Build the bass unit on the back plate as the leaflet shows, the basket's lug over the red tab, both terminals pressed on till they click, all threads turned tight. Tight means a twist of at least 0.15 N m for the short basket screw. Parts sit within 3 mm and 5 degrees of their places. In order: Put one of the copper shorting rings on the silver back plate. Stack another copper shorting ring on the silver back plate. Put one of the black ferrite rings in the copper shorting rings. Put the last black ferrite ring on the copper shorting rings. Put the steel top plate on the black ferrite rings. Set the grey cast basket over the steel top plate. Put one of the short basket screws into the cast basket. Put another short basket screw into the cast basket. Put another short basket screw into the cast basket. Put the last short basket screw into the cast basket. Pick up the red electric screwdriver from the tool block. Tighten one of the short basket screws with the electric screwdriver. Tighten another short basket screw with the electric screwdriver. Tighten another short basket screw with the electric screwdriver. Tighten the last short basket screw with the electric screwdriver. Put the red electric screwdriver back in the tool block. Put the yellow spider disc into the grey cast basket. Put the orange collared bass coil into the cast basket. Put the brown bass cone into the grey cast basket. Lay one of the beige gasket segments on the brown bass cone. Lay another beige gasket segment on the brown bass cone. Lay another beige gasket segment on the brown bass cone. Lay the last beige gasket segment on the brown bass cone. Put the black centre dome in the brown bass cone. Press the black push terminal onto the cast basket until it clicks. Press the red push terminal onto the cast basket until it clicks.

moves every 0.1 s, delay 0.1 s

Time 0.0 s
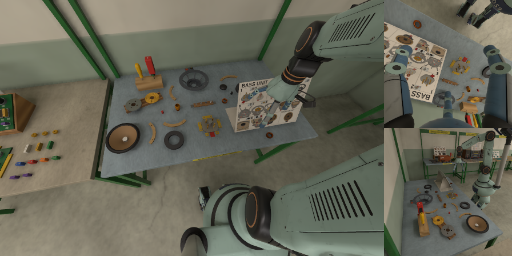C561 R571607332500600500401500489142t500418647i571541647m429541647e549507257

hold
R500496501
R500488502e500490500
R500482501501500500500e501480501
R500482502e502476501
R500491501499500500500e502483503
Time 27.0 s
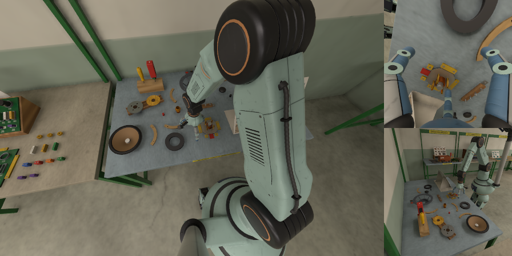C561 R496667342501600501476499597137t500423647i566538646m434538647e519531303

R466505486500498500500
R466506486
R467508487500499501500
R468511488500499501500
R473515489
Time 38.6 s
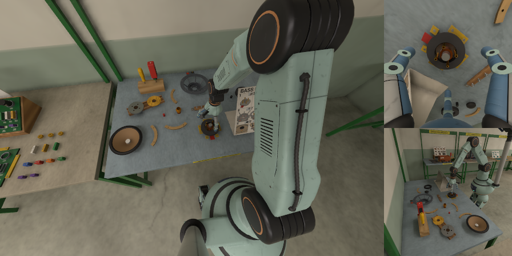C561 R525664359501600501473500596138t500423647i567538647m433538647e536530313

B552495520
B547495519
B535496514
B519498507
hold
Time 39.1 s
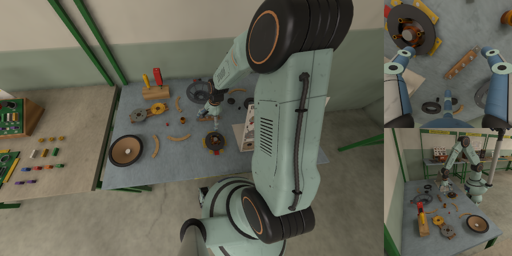C562 R525665357501600499473501596138t500423647i567538647m433538647e536531309

hold
hold
hold
hold
hold
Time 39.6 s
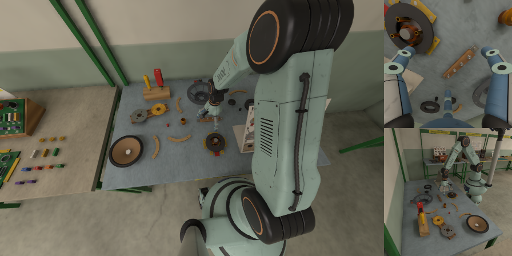C561 R525664358501600500473500596138t500423647i567538647m433538647e536530309

hold
R504492502
R510484506
R522483512500501500500
R534487517
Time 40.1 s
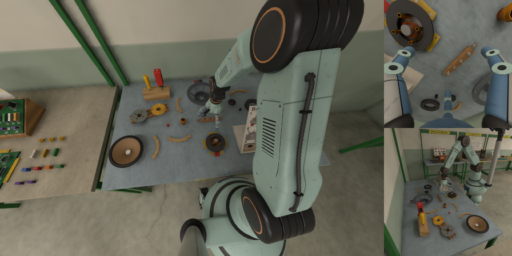C561 R528660360501600500473500596138t500423647i567538647m434538647e539528308

R542492521500501500500
R545496523500501500500
R546500525500501500500
R546502524500501500500
R546504524500502499500
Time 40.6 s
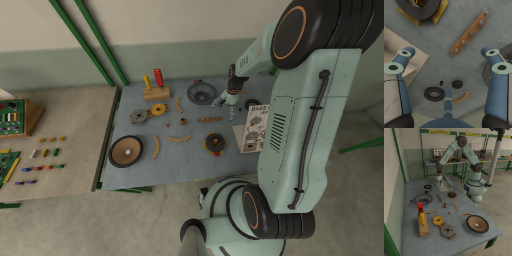C561 R552657372500600500475500597138t500423647i567538647m433538647e551533313

R546506524
R546508524500501500500
R546509524501502500500
R545510524
R545511524
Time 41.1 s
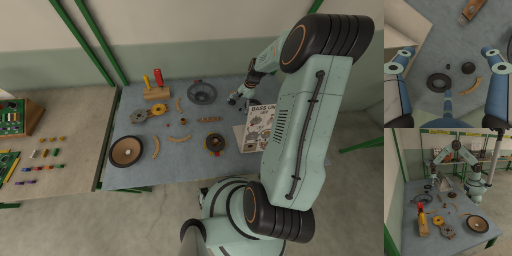C561 R577661386500600500478500598138t500423647i567538647m433538647e564544321

R544513523500501500500
R544515523500502500500
R544518523
R541520521501501499500
R533521517
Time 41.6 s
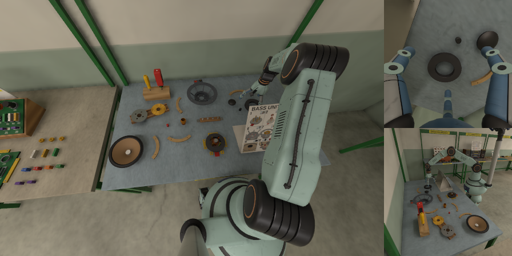C561 R601669398499600499480501598138t500423647i567538647m433538647e577564329

R523522513501501499500
R512521507
R504518502
R500511500
hold
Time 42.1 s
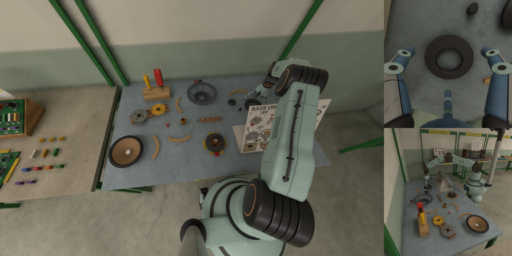C561 R610679403500600500481500598138t500423647i567538647m433538647e581576332

hold
hold
R498509500
R496517500
R497517500
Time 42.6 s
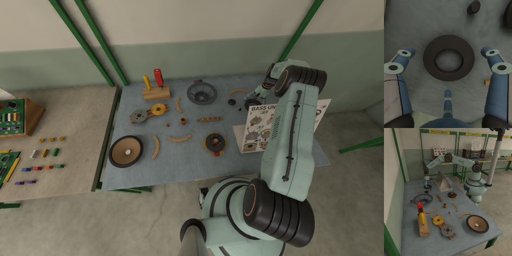C561 R609682403500600500481500598138t500423647i567538647m433538647e581578333

R499511500
R500506499
hold
hold
Rt500506500i496498500m503498500
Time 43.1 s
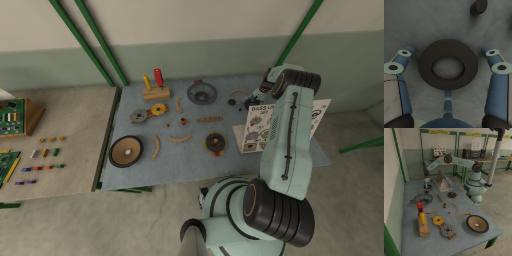C561 R609686403500600500481500598137t500424647i567538647m434538647e581580333

hold
Rm503498500
Ri497498500m503498500
Rt500501500i497498500m503498500
Rt500501500i497498500
Rt500502500i497498500m503499500
Rt500503500i497498500m503499500
Ri496498500
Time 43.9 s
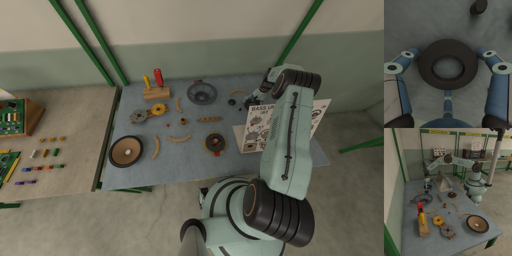C561 R609686403500600500481500598121t500431647i559534647m440534647e581579333

Rt500503500m503498500
Rt500503500i496498500
Ri501501500m499501500
Rt500503501i494497501m505497501
Rt500514501i479488501m521488501
Rt500525500i465480497m535480498
Rt500528498i461478494m539478495
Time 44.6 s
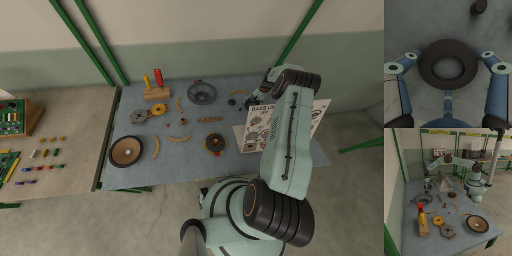C561 R609686403500600500481500598112t500437647i555531647m444532647e581580333

Rt500528498
hold
Ri462479495
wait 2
R498494500
R494488499
R485479497
R475472493
